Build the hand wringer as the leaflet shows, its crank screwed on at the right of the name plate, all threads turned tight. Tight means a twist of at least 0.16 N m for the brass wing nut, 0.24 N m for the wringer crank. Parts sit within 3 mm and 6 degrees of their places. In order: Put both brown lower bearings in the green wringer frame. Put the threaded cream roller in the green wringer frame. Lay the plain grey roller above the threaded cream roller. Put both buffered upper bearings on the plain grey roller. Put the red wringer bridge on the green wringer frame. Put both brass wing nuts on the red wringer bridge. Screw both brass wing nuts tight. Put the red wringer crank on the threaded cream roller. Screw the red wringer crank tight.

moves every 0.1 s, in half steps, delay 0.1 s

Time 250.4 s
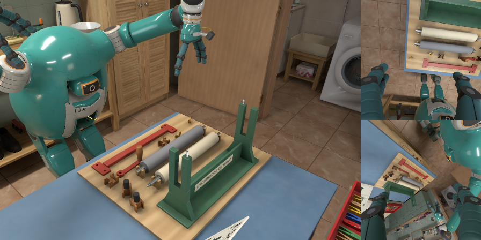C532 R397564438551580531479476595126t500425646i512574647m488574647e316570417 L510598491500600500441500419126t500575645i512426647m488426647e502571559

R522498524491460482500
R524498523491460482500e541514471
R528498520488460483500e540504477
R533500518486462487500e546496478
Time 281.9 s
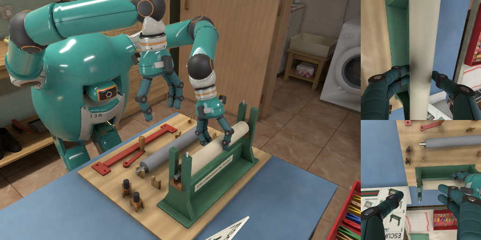C532 R491590405513599489565500576070t500456645i512543647m488543647e412552423 L530633423526593474570463439039t500528645i512472647m488472647e519571513

L499510502
L499512502
L497514501498500499500
L499510502
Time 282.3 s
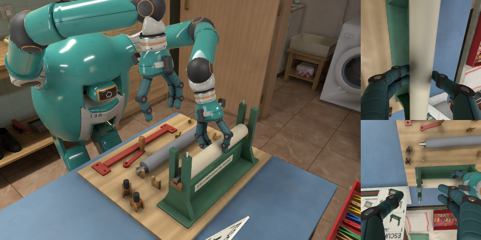C532 R491590405513599489565500576070t500456645i512543647m488543647e412552423 L530636423526593474570463439039t500528645i512472647m488472647e519572513

L499504502
hold
L499498502
hold
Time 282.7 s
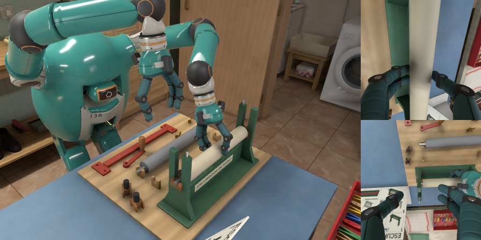C532 R491590405513599489565500576070t500456645i512543647m488543647e412552423 L530638423527593473570462439039t500528645i512472647m488472647e520573513

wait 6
L500502500t500494499i500506499m500506499
Lt500501500i500501500m500501500
Lt500502500i500498500m500498500
Lt500502500i500497500m500497500
Lt500503500i500496500m500496500
Lt500506500i500494500m500494500
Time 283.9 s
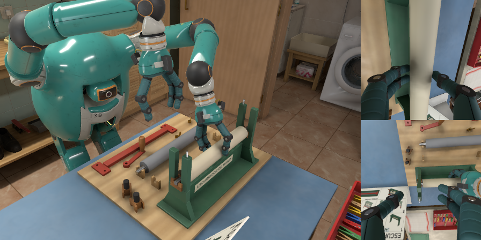C532 R490590405513599489565500576070t500456645i512543647m488543647e412552423 L530638423527592473570462439043t500531646i512471647m488471647e520573513

hold
Li500497500m500497500
hold
hold
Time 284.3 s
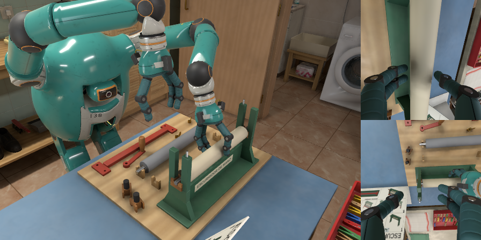C532 R490590405513599489565500576070t500456645i512543647m488543647e412552423 L530638423527593473570462439053t500536646i512465647m488465647e520573513

hold
hold
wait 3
L496490503
L495480506e497482507
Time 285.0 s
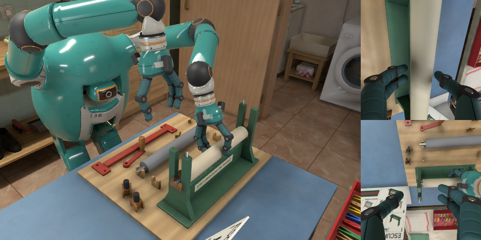C532 R490590405513599489565500576070t500456645i512543647m488543647e412552423 L530638423527593473570462439054t500536646i512465647m488465647e520573513

L490466511
L482458518i500499500m500499500
L473462529503500504500
L466472539505498504500
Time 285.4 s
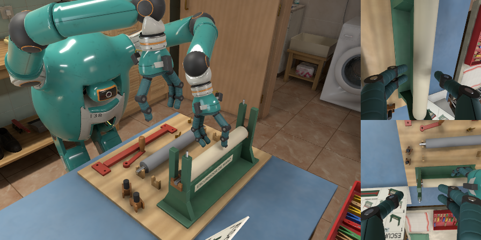C532 R490590405513599489565500576070t500456645i512543647m488543647e412552423 L527630426527593473570462439054t500536646i512465647m488465647e520569516

L456496550506498505500
L449518560508498506500
L443540568510500507500
L439550571511500510500e512498526
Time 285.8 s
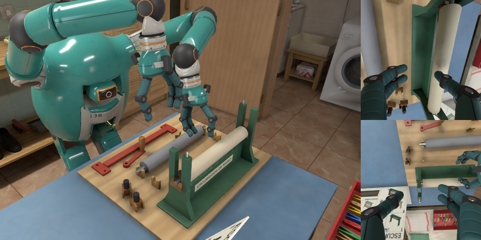C532 R490590405513599489565500576070t500456645i512543647m488543647e412552423 L517631438523595478572468439054t500536646i512465647m488465647e521565522

L438554572511498510500e511500523
L441550572511498510500e510502520
L448544562509498509500e507504512
L457538553509498509500
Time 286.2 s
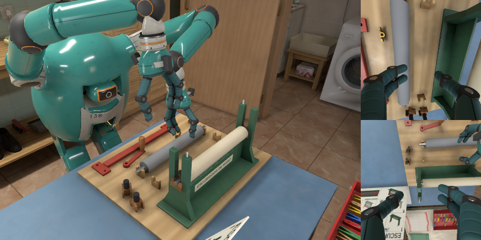C532 R490590405513599489565500576070t500456645i512543647m488543647e412552423 L504642453517597485574477437054t500536646i512465647m488465647e524565528

L469528536
L480520524505500503500
L490508511
hold
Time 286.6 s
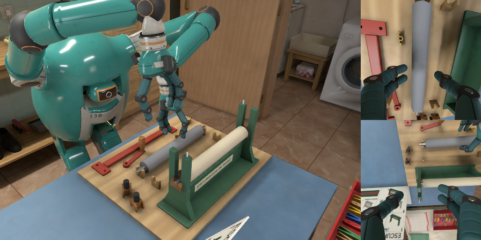C532 R490590405513599489565500576070t500456645i512543647m488543647e412552423 L498647460514598489576482437054t500536646i512465647m488465647e525566529

L500500500
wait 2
L497508496
L495516493
L496532489
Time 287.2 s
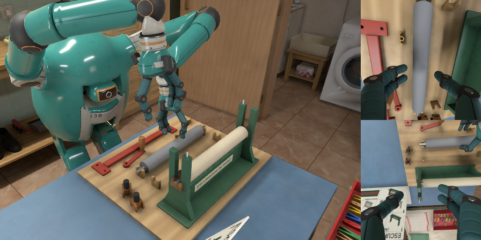C532 R490590405513599489565500576070t500456645i512543647m488543647e412552423 L497648460514598489576482437054t500536646i512465647m488465647e525566528

L498542486
L501548489499500502500
L503542493
L504530497
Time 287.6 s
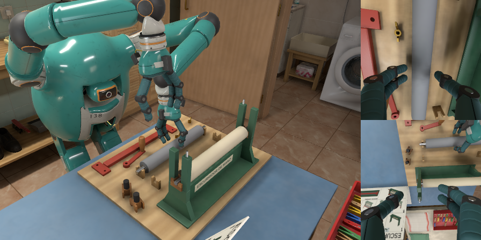C532 R490590405513599489565500576070t500456645i512543647m488543647e412552423 L497656458514598489576483437054t500536646i512465647m488465647e525571524

L503516499
hold
L501502498
hold
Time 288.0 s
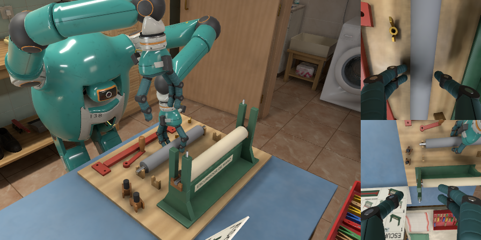C532 R490590405513599489565500576070t500456645i512543647m488543647e412552423 L498661457513598489576483437054t500536646i512465647m488465647e526573523

hold
Lt500496500i500504500m500504500
Lt500495500i500510500m500510500
Lt500495500i500505500m500505500
Lt500495500i500505500m500505500
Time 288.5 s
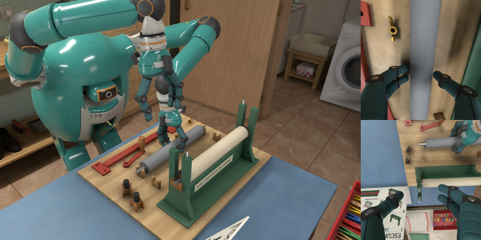C532 R490590405513599489565500576070t500456645i512543647m488543647e412552423 L498661457513598489576483437046t500533646i512470647m488470647e526573523

Lt500495500i500504500m500504500
Lt500499500i500501500m500501500
Lt500492498i500507498m500507498
Lt500485495i500512496m500512496
Lt500481494i500514496m500514496
Lt500483495m500512497
Lm500513497
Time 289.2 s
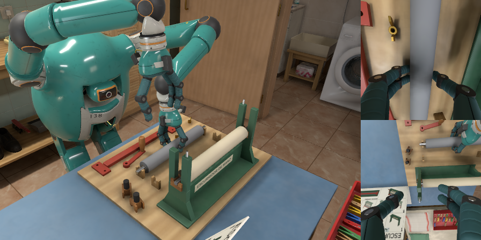C532 R490590405513599489565500576070t500456645i512543647m488543647e412552423 L498661457513598489576483437038t500529645i512473646m488473646e526573523

hold
hold
Lt500485496i500512497m500512497
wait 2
L500496500
L500490500
L500480500e496484505
L498468499
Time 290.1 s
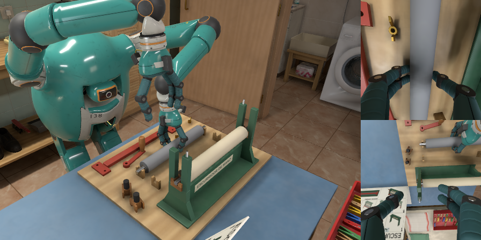C532 R491590405513599489565500576070t500456645i512543647m488543647e412552423 L498661457513599489576483437038t500529645i512473646m488473646e526573523

L502452496t500486496m500512497
L506438492499500497500i500512497
L513424482497500496500
L517420475497500496500
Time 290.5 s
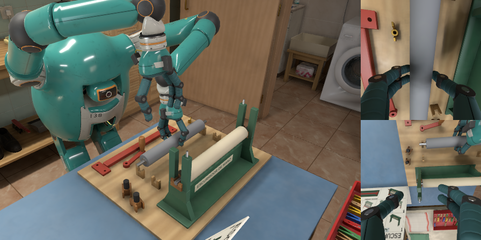C532 R491590405513599489565500576070t500456645i512543647m488543647e412552423 L498652456514598489575482437038t500528645i512473646m488473647e525569525

L522416468495500496500
L525412461495502493500e480466499
L529410458495502493500e478468494
L530410457495500493500e480476490
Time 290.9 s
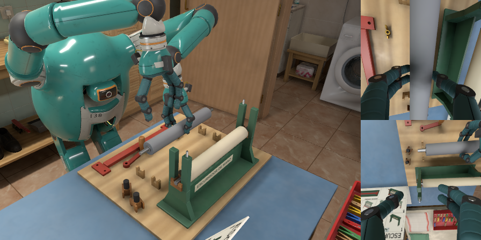C532 R491590405513599489565500576070t500456645i512543647m488543647e412552423 L503634449517597486574477437038t500528645i512473647m488473647e522562526

L532410456495500493500e479478488
L532416456495500493500e477478484
L536422453493502492500e476482480
L542434449493502492500e478492472
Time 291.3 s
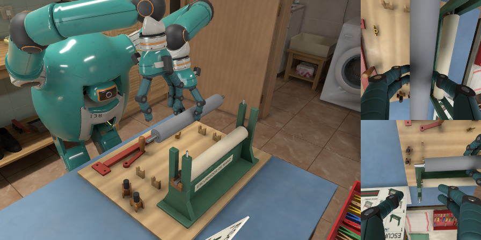C532 R491590405513599489565500576070t500456645i512543647m488543647e412552423 L511616440522596482573472438038t500528645i512473647m488473647e517558523

L549450448495500493500e478500467
L551464449495500493500e480506464
L547478454494500495500e483510465
L541488462495500496500e487514472
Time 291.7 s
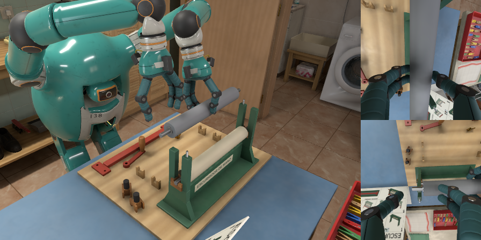C532 R491590405513599489565500576070t500456645i512543647m488543647e412552423 L521606428526594478571466438038t500528645i512473647m488473647e513558516

L531494473497500496500e489512477
L519496483497500496500e493506488
L509494491e495500496
L503494499e498498499
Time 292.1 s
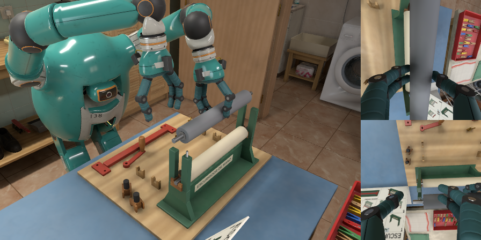C532 R491590405513599489565500576070t500456645i512543647m488543647e412552423 L528605422528593476570463439038t500528645i512473647m488473647e511560511

Le499498502
hold
hold
hold
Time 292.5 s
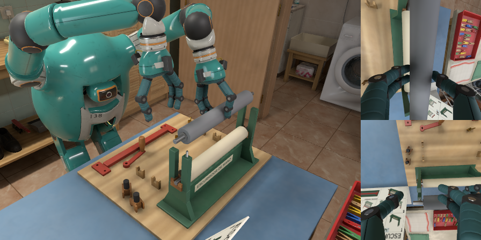C532 R491590405513599489565500576070t500456645i512543647m488543647e412553423 L529605422528593476570463439038t500528645i512473647m488473647e511560511

hold
hold
L502500501t500487496i500511497m500511497
L502506501
L504520502
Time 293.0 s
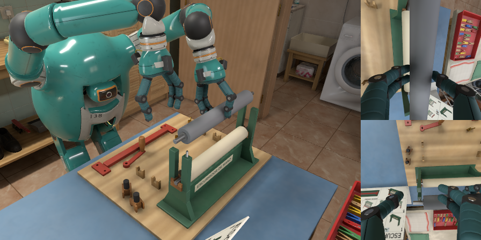C532 R491590405513599489565500576070t500456645i512543647m488543647e412552423 L529605422529593476570462439038t500528645i512473647m488473647e511560511

L504534502499500502500
L501550503
L499556502
L499554502
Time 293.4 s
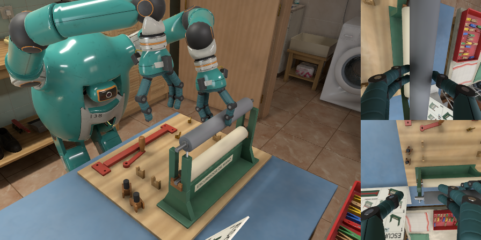C532 R491590405513599489565500576070t500456645i512543647m488543647e412552423 L530613422528593475570463440038t500528645i512473647m488473647e513563512

L500544500
L497530501
L497514501
L499502502
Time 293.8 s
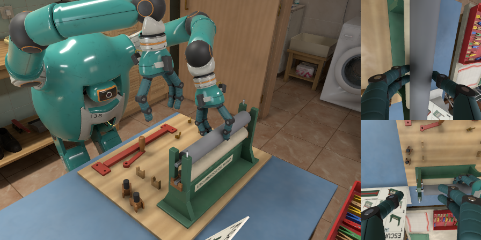C532 R491590405513599489565500576070t500456645i512543647m488543647e412552423 L530624422528593475570463439038t500528645i512473647m488473647e516567512

hold
hold
hold
hold
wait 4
